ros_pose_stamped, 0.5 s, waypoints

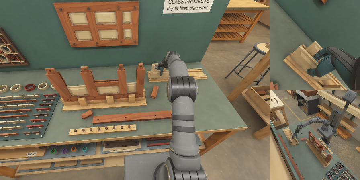R 679 -85 925, 0 0 -100, 100 -1 0, 28, tips 13 19 105, 20 59 105, 6 59 106. Base. Head -5 48. Camera 19 152 1493, 67 -6 -74, -9 -100 0
pose: {position: {x: 0.6788, y: -0.0848, z: 0.9253}, orientation: {x: 0.710, y: 0.704, z: 0.001, w: 0.001}}
gripper: {position: 0.0282}
thumb: {thumb_x: 0.0130, thumb_y: 0.0186, thumb_z: 0.1050}
index: {index_x: 0.0197, index_y: 0.0595, index_z: 0.1054}
middle: {middle_x: 0.0056, middle_y: 0.0593, middle_z: 0.1057}
base: {forward: 0.0000, left: 0.0000, turn_left: 0.000}
head: {pan: -0.086, tilt: 0.839}

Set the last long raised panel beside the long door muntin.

pose: {position: {x: 0.6788, y: -0.0848, z: 0.9254}, orientation: {x: 0.710, y: 0.704, z: 0.001, w: 0.001}}
gripper: {position: 0.0000}
thumb: {thumb_x: 0.0131, thumb_y: 0.0309, thumb_z: 0.1050}
index: {index_x: 0.0197, index_y: 0.0487, index_z: 0.1055}
middle: {middle_x: 0.0056, middle_y: 0.0475, middle_z: 0.1058}
base: {forward: 0.0000, left: -0.0001, turn_left: 0.000}
head: {pan: -0.088, tilt: 0.839}
